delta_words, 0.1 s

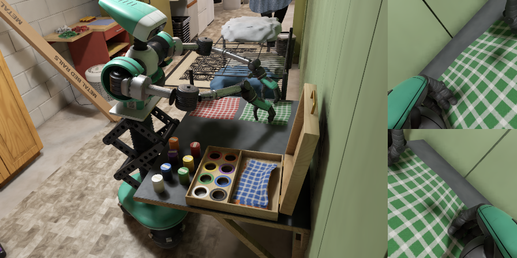R 296 821 1316, 4 100 3, 99 -3 -10, 47, tips 15 15 124, 21 76 125, 4 77 125, -13 75 122, -28 77 110. L 370 821 1503, 2 100 -4, -83 4 56, 49, tips 15 -13 125, 21 -76 125, 4 -78 125, -13 -76 122, -27 -77 109. Base. Camera 837, -4 55 84, 100 8 0

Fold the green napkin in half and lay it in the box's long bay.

R right 4 down 4 near 1 tipaway 0 close 8t500504500i500498500m500498500r500499500l500500500 L right 3 down 4 near 2 tipaway 0 close 15t501490499i500504499m500501500r500503500l500503500 B500500500
